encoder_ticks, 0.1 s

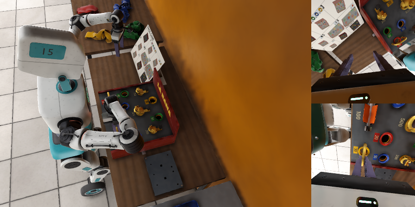R joints 117 30 -110 138 -76 79 11, 262 -146 183, 0 -17 -99, 100 -1 0, 11. L joints 107 69 -80 104 -77 114 8, 400 371 329, 0 0 -100, -50 -87 0, 80. Torso joints 357. Base. Camera 228 -768 1400, 21 52 -83, 95 -30 6
3374,2394,795,3619,1180,2948,2176,11,3268,2832,1136,3229,1171,3341,2140,80,357,0,0,2048

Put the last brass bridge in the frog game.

3372,2393,793,3620,1177,2947,2177,0,3268,2832,1136,3229,1171,3341,2140,80,357,0,0,2048
